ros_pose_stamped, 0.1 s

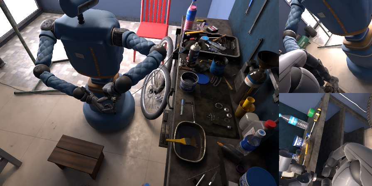R 506 312 87, -42 91 3, 81 39 -44, 0, tips 18 36 107, 24 52 109, 6 45 63, -14 43 56. L 507 308 143, 0 -1 -100, 48 88 -1, 24, tips 16 -27 124, 25 -67 125, 6 -67 125, -13 -40 67. Camera 1057 563 876, -63 -13 -76, -20 98 0
right_pose: {position: {x: 0.5062, y: 0.3120, z: 0.0873}, orientation: {x: -0.496, y: -0.488, z: -0.240, w: 0.677}}
right_gripper: {position: 0.0000}
right_thumb: {thumb_x: 0.0176, thumb_y: 0.0364, thumb_z: 0.1075}
right_index: {index_x: 0.0244, index_y: 0.0525, index_z: 0.1087}
right_middle: {middle_x: 0.0056, middle_y: 0.0450, middle_z: 0.0634}
right_ring: {ring_x: -0.0136, ring_y: 0.0430, ring_z: 0.0564}
left_pose: {position: {x: 0.5073, y: 0.3083, z: 0.1432}, orientation: {x: -0.249, y: -0.968, z: 0.004, w: 0.000}}
left_gripper: {position: 0.0237}
left_thumb: {thumb_x: 0.0163, thumb_y: -0.0266, thumb_z: 0.1237}
left_index: {index_x: 0.0253, index_y: -0.0669, index_z: 0.1249}
left_middle: {middle_x: 0.0056, middle_y: -0.0668, middle_z: 0.1246}
left_ring: {ring_x: -0.0131, ring_y: -0.0403, ring_z: 0.0667}

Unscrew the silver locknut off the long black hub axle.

right_pose: {position: {x: 0.5057, y: 0.3120, z: 0.0873}, orientation: {x: -0.496, y: -0.488, z: -0.239, w: 0.677}}
right_thumb: {thumb_x: 0.0228, thumb_y: 0.0512, thumb_z: 0.1022}
right_index: {index_x: 0.0234, index_y: 0.0335, index_z: 0.0897}
right_ring: {ring_x: -0.0135, ring_y: 0.0431, ring_z: 0.0564}
left_pose: {position: {x: 0.5072, y: 0.3084, z: 0.1424}, orientation: {x: -0.469, y: -0.883, z: 0.000, w: 0.001}}
left_gripper: {position: 0.0238}
left_thumb: {thumb_x: 0.0164, thumb_y: -0.0268, thumb_z: 0.1237}
left_index: {index_x: 0.0253, index_y: -0.0671, index_z: 0.1241}
left_middle: {middle_x: 0.0056, middle_y: -0.0661, middle_z: 0.1246}
left_ring: {ring_x: -0.0132, ring_y: -0.0401, ring_z: 0.0662}
